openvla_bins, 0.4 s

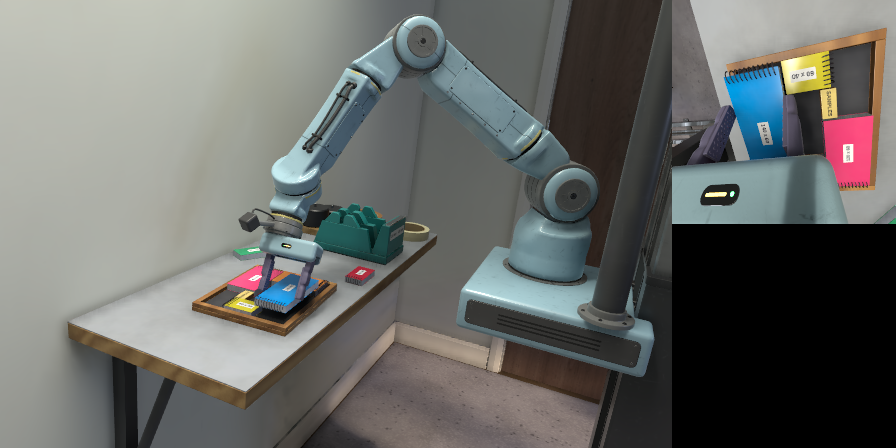R -119 104 944, -26 94 -20, -93 -18 33, 58. Camera 1229, 9 -96 -28

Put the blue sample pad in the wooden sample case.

127 139 132 128 128 128 158
